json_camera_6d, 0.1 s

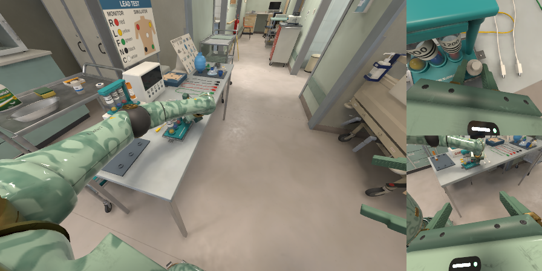R 318 90 248, -61 -14 78, 66 -63 40, 110. L -85 -91 745, -46 19 87, 73 -48 49, 32. Base. Camera 494, 0 -71 -70
{"right": {"position": [0.318, 0.090, 0.248], "rotation": [-0.435, -0.763, -0.477, 0.665, -0.630, 0.402], "gripper": 0.110}, "left": {"position": [-0.085, -0.091, 0.745], "rotation": [-0.510, -0.857, -0.078, 0.728, -0.478, 0.490], "gripper": 0.032}, "base": [0.000, 0.000, 0.000]}

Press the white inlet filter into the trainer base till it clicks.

{"right": {"position": [0.318, 0.090, 0.248], "rotation": [-0.435, -0.763, -0.477, 0.665, -0.630, 0.402], "gripper": 0.110}, "left": {"position": [-0.085, -0.091, 0.745], "rotation": [-0.510, -0.857, -0.076, 0.729, -0.477, 0.491], "gripper": 0.047}, "base": [0.000, 0.000, 0.000]}
